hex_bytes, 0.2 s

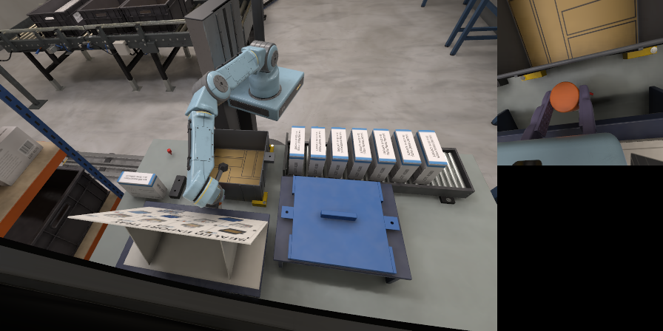R -182 707 389, 6 93 36, 99 0 -17, 37. Base. Camera 813, -9 80 59, 99 12 0

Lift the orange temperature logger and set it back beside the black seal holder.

8168337EC7F489F7FDFEC800800800
